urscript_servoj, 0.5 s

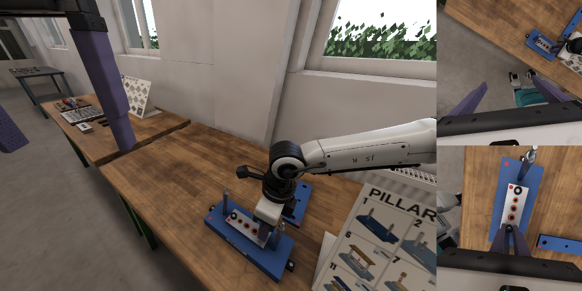R joints 110 34 -118 115 -82 68 20, 396 -137 77, 0 0 -100, 81 -59 0, 20. L joints 157 36 -114 98 144 -104 56, 328 178 429, 0 0 -100, 0 -100 0, 128. Torso joints 400. Base. Camera 159 -2 528, 84 -2 -55, -2 -100 0
servoj([1.9124, 0.6021, -2.0639, 2.0006, -1.4224, 1.1928, 0.3553]) # right
rq_move(214) # right
servoj([2.7476, 0.6364, -1.9960, 1.7081, 2.5070, -1.8090, 0.9807]) # left
rq_move(0) # left
set_torso([0.400])
set_base([0.000, 0.000, 0.0000])

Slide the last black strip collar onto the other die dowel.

servoj([1.9041, 0.6001, -2.0675, 1.9964, -1.4314, 1.1874, 0.3555]) # right
rq_move(255) # right
set_base([0.000, 0.000, 0.0002])
